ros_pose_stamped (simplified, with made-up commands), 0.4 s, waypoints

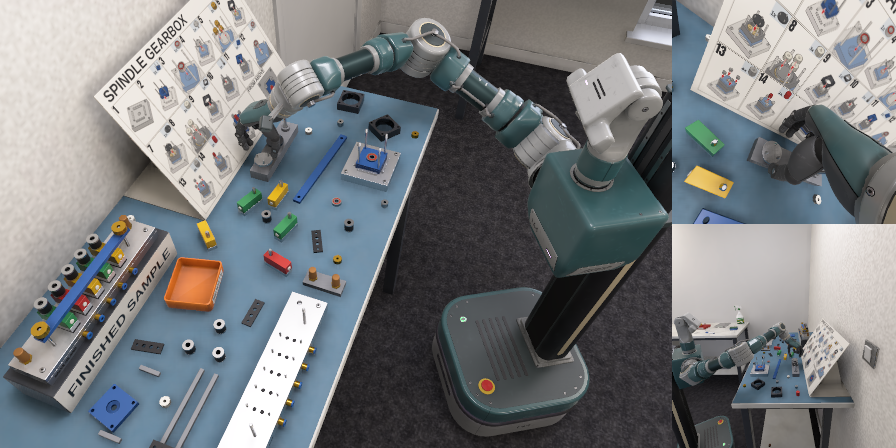R 681 -264 75, 0 1 -100, 81 -59 -1, 52, tips 15 13 124, 23 80 125, 6 80 125, -10 40 66, -22 39 60. Base. Camera 662 616 915, -10 -60 -79, -99 17 0
pose: {position: {x: 0.6808, y: -0.2643, z: 0.0753}, orientation: {x: -0.892, y: -0.452, z: -0.003, w: 0.005}}
gripper: {position: 0.0518}
thumb: {thumb_x: 0.0150, thumb_y: 0.0133, thumb_z: 0.1243}
index: {index_x: 0.0235, index_y: 0.0801, index_z: 0.1254}
middle: {middle_x: 0.0062, middle_y: 0.0803, middle_z: 0.1253}
ring: {ring_x: -0.0098, ring_y: 0.0404, ring_z: 0.0661}
little: {little_x: -0.0216, little_y: 0.0392, little_z: 0.0597}
base: {forward: 0.0000, left: 0.0000, turn_left: 0.000}

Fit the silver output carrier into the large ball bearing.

pose: {position: {x: 0.6784, y: -0.2644, z: 0.0454}, orientation: {x: -0.892, y: -0.452, z: -0.002, w: 0.006}}
gripper: {position: 0.0516}
thumb: {thumb_x: 0.0151, thumb_y: 0.0131, thumb_z: 0.1243}
index: {index_x: 0.0233, index_y: 0.0797, index_z: 0.1254}
middle: {middle_x: 0.0061, middle_y: 0.0804, middle_z: 0.1253}
ring: {ring_x: -0.0098, ring_y: 0.0406, ring_z: 0.0661}
little: {little_x: -0.0214, little_y: 0.0393, little_z: 0.0597}
base: {forward: 0.0001, left: 0.0000, turn_left: 0.000}
